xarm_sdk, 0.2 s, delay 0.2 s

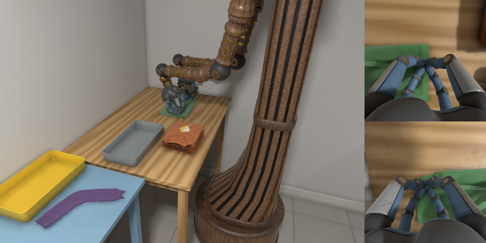R 455 -299 838, -37 1 -93, 67 70 -26, 11, tips 0 -16 176, 14 -2 175, 0 15 174, -14 -1 175. L 463 -40 838, -37 0 -93, -65 71 27, 7, tips 0 14 175, 14 1 175, -2 -13 174, -10 0 173. Base. Camera -57 1404 1580, 28 -84 -47, -94 -33 2
right.set_servo_cartesian([454.6, -298.5, 837.7, -164.4, -15.1, 132.2])
right.set_gripper_position(48)
right.move_thumb(0.0, -15.5, 175.5)
right.move_index(14.3, -1.7, 175.2)
right.move_middle(-0.1, 15.0, 174.4)
right.move_ring(-14.2, -0.8, 175.3)
left.set_servo_cartesian([463.4, -39.8, 838.3, 164.1, -15.3, -133.3])
left.set_gripper_position(33)
left.move_thumb(0.0, 14.2, 175.2)
left.move_index(14.4, 1.2, 175.4)
left.move_middle(-1.5, -12.9, 173.7)
left.move_ring(-10.3, -0.2, 173.0)
base.move(0.0, 0.0, 0.0)

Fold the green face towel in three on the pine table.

right.set_servo_cartesian([460.5, -298.0, 834.5, -164.4, -15.0, 132.2])
right.set_gripper_position(0)
right.move_thumb(0.0, -10.1, 172.4)
right.move_index(4.5, -0.1, 169.4)
right.move_middle(0.1, 6.6, 170.1)
right.move_ring(-3.1, 0.2, 169.1)
left.set_servo_cartesian([470.2, -40.0, 833.6, 164.2, -15.2, -133.4])
left.set_gripper_position(0)
left.move_thumb(0.0, 9.5, 172.7)
left.move_index(5.2, 0.2, 169.8)
left.move_middle(0.1, -5.8, 169.5)
left.move_ring(-5.0, 0.1, 169.7)
